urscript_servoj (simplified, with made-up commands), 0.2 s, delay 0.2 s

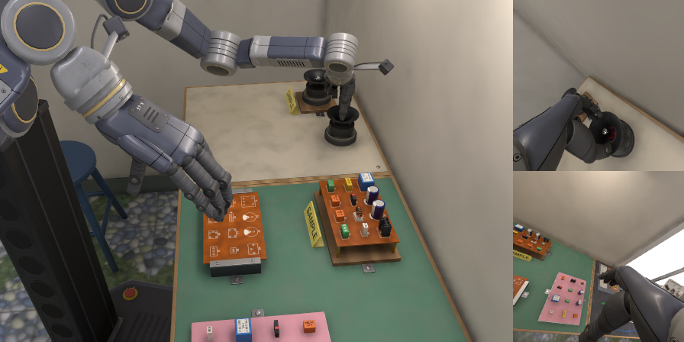R joints 82 92 -49 130 90 -95 47, 357 -263 377, 0 0 -100, 100 0 0, 96, tips 15 -12 123, 21 106 124, 4 106 125, -13 107 122, -28 104 102. L joints 44 49 -59 70 3 -101 93, 534 427 96, 1 0 -100, 0 -100 0, 49, tips 15 -15 125, 24 -78 126, 6 -79 126, -10 -40 66, -21 -39 60. Torso joints 612. Base. Camera 555 -682 777, -18 75 -63, 98 21 -2
right: servoj([1.4312, 1.6032, -0.8572, 2.2643, 1.5724, -1.6650, 0.8218])
right: rq_move(0)
right: set_thumb([0.015, -0.012, 0.123])
right: set_index([0.021, 0.106, 0.124])
right: set_middle([0.004, 0.106, 0.125])
right: set_ring([-0.013, 0.107, 0.122])
right: set_little([-0.028, 0.104, 0.102])
left: servoj([0.7754, 0.8571, -1.0265, 1.2146, 0.0594, -1.7715, 1.6242])
left: rq_move(126)
left: set_thumb([0.015, -0.015, 0.125])
left: set_index([0.024, -0.078, 0.126])
left: set_middle([0.006, -0.079, 0.126])
left: set_ring([-0.010, -0.040, 0.066])
left: set_little([-0.021, -0.039, 0.060])
set_torso([0.612])
set_base([0.000, 0.000, 0.0000])

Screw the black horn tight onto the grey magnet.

right: servoj([1.4282, 1.6043, -0.8606, 2.2648, 1.5701, -1.6640, 0.8250])
left: servoj([0.9121, 0.8090, -1.1240, 1.3270, 0.0811, -1.6009, 1.3920])
left: rq_move(127)
left: set_middle([0.006, -0.079, 0.125])
set_base([0.000, 0.000, -0.0002])
